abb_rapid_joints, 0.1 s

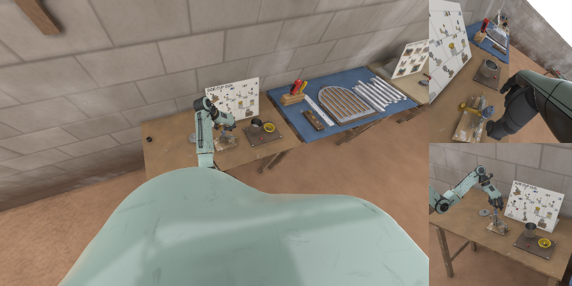R joints 17 22 92 -40 -108 74, 560 -273 218, 0 0 -100, -27 -96 0, 58, tips 23 11 148, 24 109 150, 6 67 130, -13 48 80. Torso joints 829. Base. Camera 92 -24 952, 46 -18 -87, -36 -93 0
MoveAbsJ [16.7,22.3,91.9,-39.5,-108.4,74.0], vmax, fine, tool0;
g_MoveTo 58.2;
Set_thumb [23.5,11.0,147.7];
Set_index [23.9,109.5,150.4];
Set_middle [6.2,67.0,129.9];
Set_ring [-13.4,48.4,79.7];
Set_torso [828.9];
Set_base [0.0,0.0,0.0];

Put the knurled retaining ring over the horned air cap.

g_MoveTo 110.1;
Set_thumb [20.4,-11.0,147.7];
Set_index [29.5,121.6,150.3];
Set_middle [8.2,118.0,149.9];
Set_ring [-13.4,48.1,79.4];
